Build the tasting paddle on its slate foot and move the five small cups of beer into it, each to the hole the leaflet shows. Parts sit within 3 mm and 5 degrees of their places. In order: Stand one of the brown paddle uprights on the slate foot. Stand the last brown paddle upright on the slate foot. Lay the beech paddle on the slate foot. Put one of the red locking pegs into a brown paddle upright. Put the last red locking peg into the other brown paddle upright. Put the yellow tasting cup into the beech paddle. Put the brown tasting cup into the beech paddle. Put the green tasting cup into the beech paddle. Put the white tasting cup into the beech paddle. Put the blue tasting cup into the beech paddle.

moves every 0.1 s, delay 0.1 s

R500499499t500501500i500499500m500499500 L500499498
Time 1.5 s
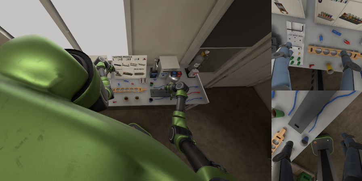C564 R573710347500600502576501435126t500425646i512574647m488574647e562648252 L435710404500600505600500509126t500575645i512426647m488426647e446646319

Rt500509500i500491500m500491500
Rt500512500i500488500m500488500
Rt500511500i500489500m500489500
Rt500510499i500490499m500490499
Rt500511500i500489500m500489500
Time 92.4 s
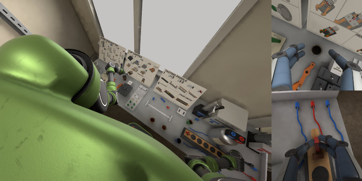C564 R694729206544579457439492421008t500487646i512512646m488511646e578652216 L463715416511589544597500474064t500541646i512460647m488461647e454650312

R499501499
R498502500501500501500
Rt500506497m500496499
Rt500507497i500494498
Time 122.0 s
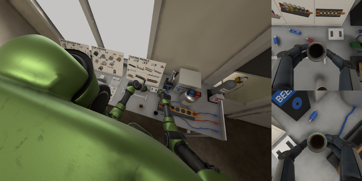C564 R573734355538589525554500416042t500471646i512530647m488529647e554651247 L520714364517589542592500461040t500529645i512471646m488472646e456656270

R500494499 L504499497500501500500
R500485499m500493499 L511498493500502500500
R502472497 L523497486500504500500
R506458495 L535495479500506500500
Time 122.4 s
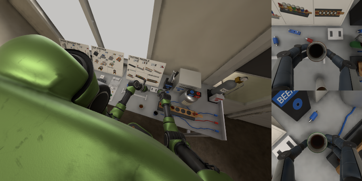C564 R573731355538589525554500416040t500472645i512529647m488529647e554652245 L522714363518589542592500460040t500529645i512471646m488472646e456656271

R515451488500502500500 L546494473500508500500
R527451479500504500500 L553493470500509500500
R539459470500506500500 L557493467500510500500
R548469464500507500500 L559493466500511500500
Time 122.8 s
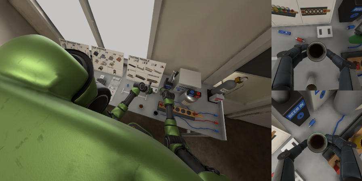C564 R579716351538589524552500415040t500472645i512529647m488529647e554654236 L537712355521589540588501452040t500529645i512471646m488472646e457656274

R553477461500507500500 L559493466500511499500
R554481460500507500500 L559493466499511499500
R554483459499507500500 L559493466499510499500
R555483459499508500500 L560492466499510500500
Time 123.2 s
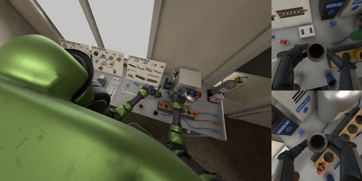C564 R596709339540589521545501411040t500472645i512529647m488529647e555655228 L556710345526589537582501442040t500529645i512471646m488472646e462656280

R555483460499508499500 L559493466499511500500
R555483460500508500500 L559493466500511500500
R556483461500507500500 L559493466500511499500
R557482463500508500500 L559493466499511499500
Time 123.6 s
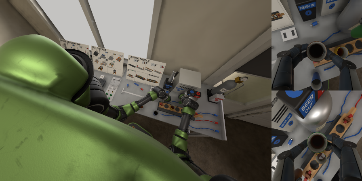C564 R614703326541590517537501407040t500472645i512529647m488529647e555656224 L576708334529590534574501433040t500529645i512471646m488472646e473655285

R559482467499508500500 L558492467499510499500
R561482472499508499500 L558492467499510500500
R561482478499507499500 L558492467500510500500
R559484485500507500500 L558493467500511500500
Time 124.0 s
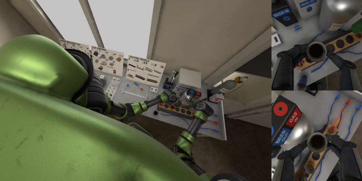C564 R634698315542590513529500404040t500472645i512529647m488529647e560655226 L596706323533590529566500425040t500529645i512471646m488472646e487652289

R551485493500506500500 L555495468500511500500
R539489498500505500500 L551499471499510499500
R524492501 L540509476499507499500
R512495501 L526522484499505499500
